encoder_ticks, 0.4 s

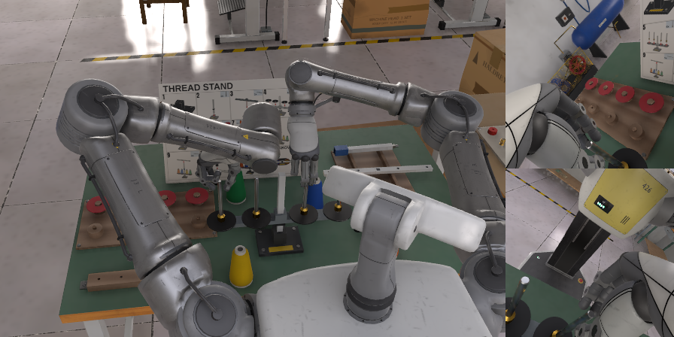R joints 95 35 -68 83 136 -105 -96, 558 -27 225, 0 0 -100, -99 14 0, 17, tips 16 34 135, 25 68 135, 7 68 135, -11 44 71. L joints 116 56 -102 129 92 -97 153, 555 183 226, 0 1 -100, -45 -89 -1, 17, tips 16 -34 134, 25 -67 135, 6 -67 135, -11 -43 71. Torso joints 560. Base. Camera -358 210 1028, 76 -9 -64, -12 -99 -1
3130,2446,1273,2989,3596,859,957,17,16,34,135,25,68,135,7,68,135,-11,44,71,3370,2683,886,3521,3094,942,3793,17,16,-34,134,25,-67,135,6,-67,135,-11,-43,71,560,0,0,2048

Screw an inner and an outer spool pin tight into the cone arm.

3128,2456,1273,3004,3594,884,988,4,17,42,135,25,60,135,7,61,135,-10,43,70,3365,2694,887,3535,3072,953,3765,4,17,-40,134,26,-58,136,6,-59,135,-11,-44,71,560,0,0,2048
